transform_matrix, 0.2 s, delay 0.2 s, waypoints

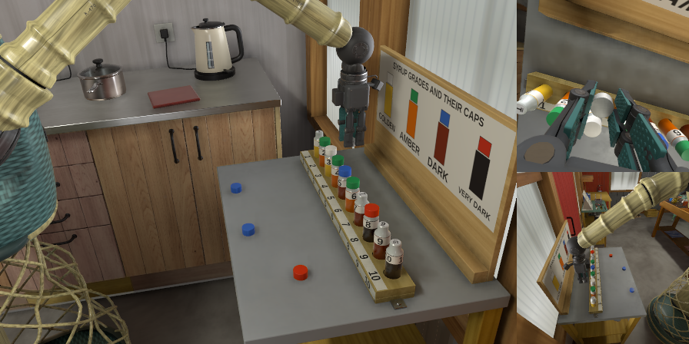R 867 -388 994, 0 0 -100, -39 -92 0, 28. Base. Camera 126 -1179 1497, 44 76 -49, 84 -53 -7
matrix: 0.920 -0.393 -0.001 0.867 -0.393 -0.920 0.004 -0.388 -0.003 -0.003 -1.000 0.994; gripper: 0.028
base: 0.000 0.000 0.000

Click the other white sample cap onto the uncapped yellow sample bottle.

matrix: 0.923 -0.385 -0.006 0.867 -0.385 -0.923 0.003 -0.269 -0.007 -0.001 -1.000 1.009; gripper: 0.000
